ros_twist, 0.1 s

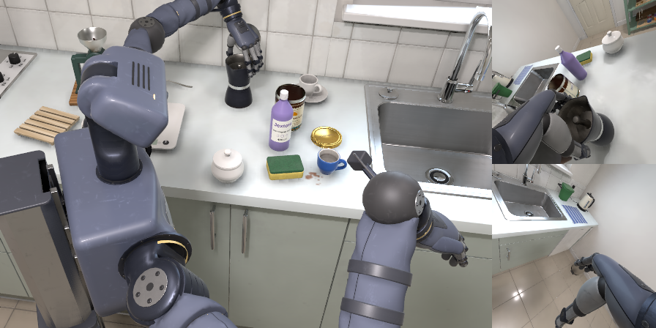R 449 -328 309, 0 0 -100, 100 0 0, 96, tips 15 -12 123, 21 106 124, 4 106 125, -13 107 122, -28 104 102. L 509 568 134, 0 1 -100, -32 95 1, 91, tips 15 4 124, 21 -104 125, 4 -99 125, -13 -97 122, -28 -97 106. Base. Camera 4 -655 948, 29 67 -68, 93 -37 3

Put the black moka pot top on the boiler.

right_twist: {linear: {x: 0.000, y: 0.000, z: 0.000}, angular: {x: 0.00, y: 0.00, z: 0.00}}
right_gripper: {position: 0.096}
right_thumb: {thumb_x: 0.000, thumb_y: 0.000, thumb_z: 0.000}
right_index: {index_x: 0.000, index_y: 0.000, index_z: 0.000}
right_middle: {middle_x: 0.000, middle_y: 0.000, middle_z: 0.000}
right_ring: {ring_x: 0.000, ring_y: 0.000, ring_z: 0.000}
right_little: {little_x: 0.000, little_y: 0.000, little_z: 0.000}
left_twist: {linear: {x: 0.000, y: 0.000, z: 0.000}, angular: {x: 0.00, y: 0.00, z: 0.00}}
left_gripper: {position: 0.096}
left_thumb: {thumb_x: 0.000, thumb_y: -0.018, thumb_z: 0.009}
left_index: {index_x: 0.008, index_y: -0.031, index_z: -0.012}
left_middle: {middle_x: 0.000, middle_y: 0.000, middle_z: 0.000}
left_ring: {ring_x: 0.000, ring_y: -0.018, ring_z: 0.001}
left_little: {little_x: 0.000, little_y: 0.000, little_z: 0.000}
cmd_vel: {linear: {x: 0.000, y: 0.000}, angular: {z: 0.00}}
